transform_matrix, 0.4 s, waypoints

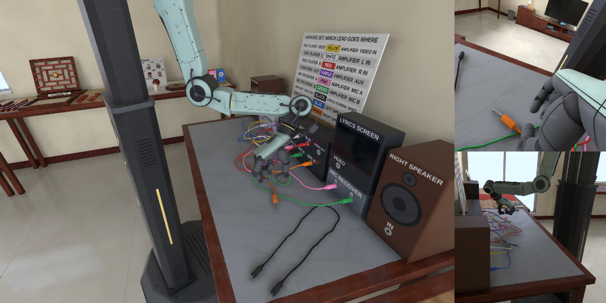R 206 -347 848, -11 -29 -95, -92 39 -1, 12, tips 22 35 129, 23 78 131, 8 53 89, -13 48 80. Base. Camera -223 -792 1310, 45 75 -49, 84 -54 -6
matrix: -0.374 -0.921 -0.111 0.206 -0.875 0.390 -0.286 -0.347 0.306 -0.010 -0.952 0.848; gripper: 0.012; thumb: 0.022 0.035 0.129; index: 0.023 0.078 0.131; middle: 0.008 0.053 0.089; ring: -0.013 0.048 0.080
base: 0.000 0.000 0.000

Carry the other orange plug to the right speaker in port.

matrix: -0.402 -0.908 -0.120 0.207 -0.867 0.419 -0.268 -0.345 0.294 -0.004 -0.956 0.836; thumb: 0.022 0.034 0.129; middle: 0.008 0.052 0.089; ring: -0.013 0.049 0.079
